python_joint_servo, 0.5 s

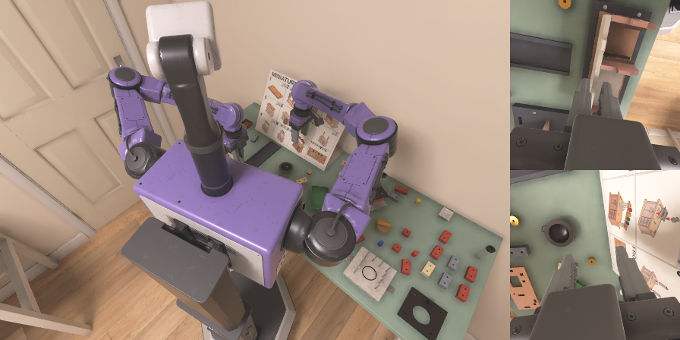R joints 102 11 71 71 -46 -93 11, 560 -15 140, 0 0 -100, 96 -28 0, 51. L joints 120 53 50 129 -62 -77 -17, 381 177 106, -1 -5 -100, -96 29 0, 14. Torso joints 799. Base. Camera -178 -234 865, 54 32 -78, 46 -89 -5
right.servo_j([1.774, 0.192, 1.234, 1.245, -0.796, -1.626, 0.188])
right.gripper.move(0.051)
left.servo_j([2.098, 0.931, 0.869, 2.259, -1.082, -1.342, -0.293])
left.gripper.move(0.014)
torso.move(0.799)
base.move(0.000, 0.000, 0.000)

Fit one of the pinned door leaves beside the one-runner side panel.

right.servo_j([1.774, 0.193, 1.235, 1.247, -0.796, -1.626, 0.188])
left.servo_j([2.150, 1.072, 0.845, 2.097, -0.978, -1.487, -0.534])
